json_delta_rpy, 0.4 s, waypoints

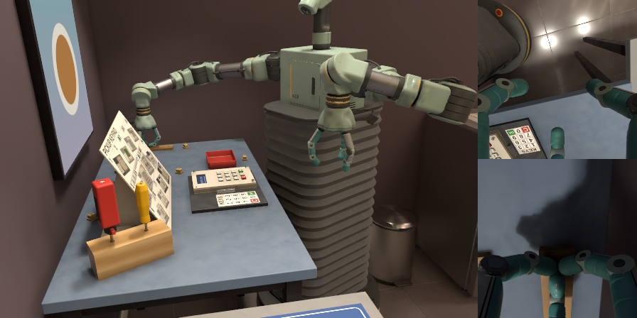R 508 -561 873, 0 0 -100, -87 -50 0, 5, tips 0 -10 132, 10 5 132, -9 5 132. L 342 382 1049, 0 0 -100, 17 99 0, 75, tips 0 45 147, 40 -23 147, -40 -23 147. Base. Camera 1113 1091 1446, -51 -78 -35, -83 56 -4

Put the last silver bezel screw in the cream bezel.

{"right": {"position": {"x": -4.5, "y": 51.6, "z": 27.0}, "grip": 0.00, "thumb": {"thumb_x": 0.0, "thumb_y": 1.6, "thumb_z": -1.1}, "index": {"index_x": -2.7, "index_y": -1.4, "index_z": -1.6}, "middle": {"middle_x": 2.7, "middle_y": -1.5, "middle_z": -1.9}}, "left": {"position": {"x": 0.2, "y": 0.7, "z": -0.3}, "thumb": {"thumb_x": 0.0, "thumb_y": -0.5, "thumb_z": -0.1}, "index": {"index_x": 0.3, "index_y": -0.3, "index_z": 0.0}, "middle": {"middle_x": -0.3, "middle_y": -0.2, "middle_z": 0.0}}, "base": {"forward": 0.1, "left": 0.0, "turn_left": -0.1}}
